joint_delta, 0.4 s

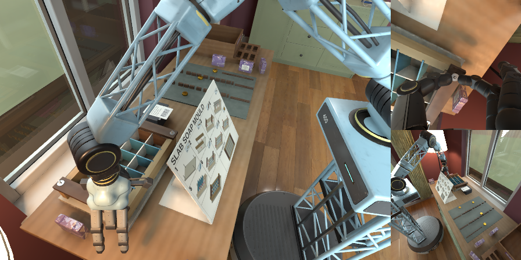R joints -2 54 26 89 -31 44 -57, 761 251 107, 1 0 -100, -15 99 0, 10, tips 0 -20 157, 30 101 173, 0 14 159, -30 100 174. Torso joints 604. Base. Camera 549 500 726, 4 -70 -72, -99 -12 6

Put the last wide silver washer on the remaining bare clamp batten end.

R497508496499497492502490t500503499i500500500m500496498r500500500 B500500500
